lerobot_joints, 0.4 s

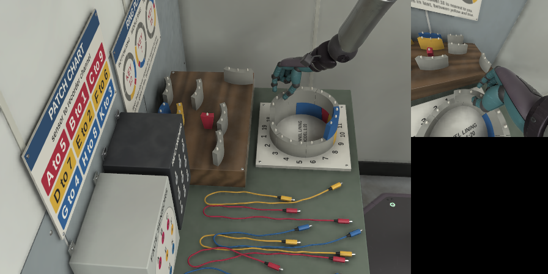R joints -15 37 -28 128 -7 -28 55, 516 -77 52, 31 21 -93, 73 -68 9, 14, tips 16 26 124, 15 67 126, 7 44 67, -10 41 59, -22 40 54. Torso joints 704. Base. Camera 522 1101 1064, 13 -69 -71, -99 -12 -7
{"j1.pos": -14.9, "j2.pos": 37.2, "j3.pos": -27.9, "j4.pos": 128.3, "j5.pos": -6.8, "j6.pos": -28.0, "j7.pos": 55.3, "grip.pos": 15, "thumb_x.pos": 15.9, "thumb_y.pos": 26.3, "thumb_z.pos": 123.9, "index_x.pos": 15.4, "index_y.pos": 67.3, "index_z.pos": 125.6, "middle_x.pos": 6.7, "middle_y.pos": 43.7, "middle_z.pos": 66.7, "ring_x.pos": -9.9, "ring_y.pos": 41.5, "ring_z.pos": 59.4, "little_x.pos": -22.1, "little_y.pos": 40.4, "little_z.pos": 53.9, "t1.pos": 704.1, "forward.pos": 0.0, "left.pos": 0.0, "turn_left.pos": 0.0}

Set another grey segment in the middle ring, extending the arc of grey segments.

{"j1.pos": -5.0, "j2.pos": 32.0, "j3.pos": -18.5, "j4.pos": 114.8, "j5.pos": -23.5, "j6.pos": -9.3, "j7.pos": 52.8, "grip.pos": 13, "thumb_x.pos": 15.6, "thumb_y.pos": 27.1, "thumb_z.pos": 123.9, "index_x.pos": 15.2, "index_y.pos": 67.8, "index_z.pos": 125.6, "middle_x.pos": 6.4, "middle_y.pos": 43.1, "middle_z.pos": 73.6, "ring_x.pos": -9.8, "ring_y.pos": 40.5, "ring_z.pos": 65.0, "little_x.pos": -21.6, "little_y.pos": 39.8, "little_z.pos": 58.0, "t1.pos": 704.1, "forward.pos": 0.1, "left.pos": 0.1, "turn_left.pos": 0.0}
